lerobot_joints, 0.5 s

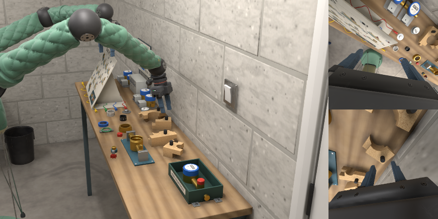R joints -40 133 18 99 105 -60 100, 788 -551 98, 9 -23 -97, 94 34 0, 44. L joints 109 16 -87 93 -72 97 -101, 714 -131 310, 0 0 -100, 0 -100 0, 110. Torso joints 594. Camera -301 -1971 764, 57 75 -35, 80 -60 0
{"right_j1.pos": -39.9, "right_j2.pos": 133.1, "right_j3.pos": 17.6, "right_j4.pos": 98.6, "right_j5.pos": 105.0, "right_j6.pos": -59.8, "right_j7.pos": 100.4, "right_grip.pos": 40, "left_j1.pos": 108.7, "left_j2.pos": 15.6, "left_j3.pos": -87.2, "left_j4.pos": 93.1, "left_j5.pos": -71.9, "left_j6.pos": 96.6, "left_j7.pos": -101.0, "left_grip.pos": 100, "t1.pos": 594.1}

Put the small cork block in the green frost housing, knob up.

{"right_j1.pos": -40.9, "right_j2.pos": 132.3, "right_j3.pos": 18.6, "right_j4.pos": 98.5, "right_j5.pos": 103.9, "right_j6.pos": -60.1, "right_j7.pos": 100.9, "right_grip.pos": 40, "left_j1.pos": 108.7, "left_j2.pos": 15.7, "left_j3.pos": -87.1, "left_j4.pos": 93.1, "left_j5.pos": -71.9, "left_j6.pos": 96.5, "left_j7.pos": -101.0, "left_grip.pos": 100, "t1.pos": 594.4}
